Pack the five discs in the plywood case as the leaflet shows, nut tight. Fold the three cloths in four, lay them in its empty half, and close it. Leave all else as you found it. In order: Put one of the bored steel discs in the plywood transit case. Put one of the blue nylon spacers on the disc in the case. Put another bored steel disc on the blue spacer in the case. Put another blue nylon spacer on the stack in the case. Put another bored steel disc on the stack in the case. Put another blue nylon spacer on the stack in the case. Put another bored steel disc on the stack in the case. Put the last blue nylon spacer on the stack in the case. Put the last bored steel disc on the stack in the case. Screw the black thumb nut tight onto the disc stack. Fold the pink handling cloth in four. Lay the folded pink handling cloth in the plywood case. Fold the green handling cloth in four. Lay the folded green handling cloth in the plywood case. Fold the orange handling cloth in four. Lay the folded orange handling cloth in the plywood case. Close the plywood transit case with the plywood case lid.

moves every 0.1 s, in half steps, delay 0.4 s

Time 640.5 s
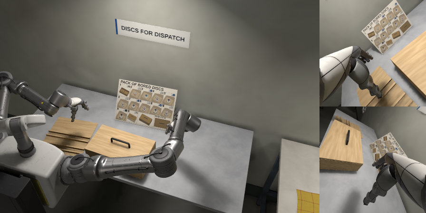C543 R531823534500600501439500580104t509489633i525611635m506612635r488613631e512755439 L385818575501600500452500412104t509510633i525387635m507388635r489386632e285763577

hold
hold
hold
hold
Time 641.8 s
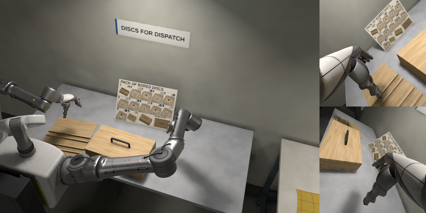C543 R532822534500600500440500580104t509489633i525611635m506612635r488613631e512755439 L377817580500600499449499414104t509510633i525387635m507388635r489386632e274763573

done
